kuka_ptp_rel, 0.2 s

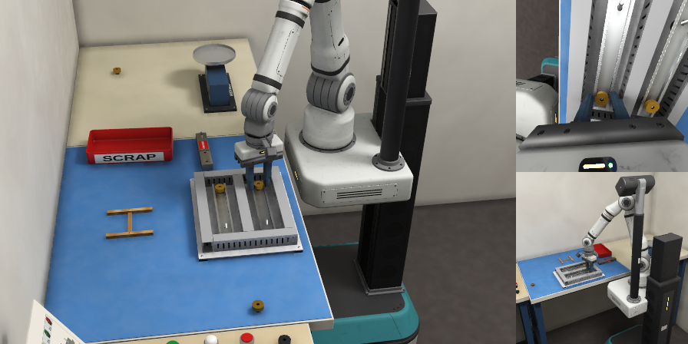R joints -48 10 133 0 37 -57, 302 266 893, 0 0 -100, 97 26 0, 33. Torso joints 431. Base. Camera 529 1731 1959, -12 -81 -57, -99 15 0

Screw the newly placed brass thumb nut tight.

PTP_REL {A1 0.00, A2 -0.04, A3 -0.04, A4 0.01, A5 0.09, A6 0.11}
GRIP(0.0)
